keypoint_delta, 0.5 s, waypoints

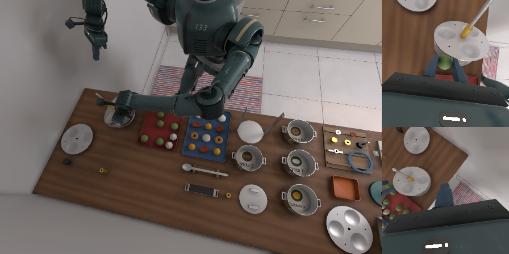R -469 588 594, -40 86 -31, -61 1 80, 0. L -360 700 345, -47 87 15, 31 0 95, 34. Base. Camera 833, -5 93 37, 100 6 0

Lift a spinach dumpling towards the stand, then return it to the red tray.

R500500500 L494499498501500499501500509 B500500500
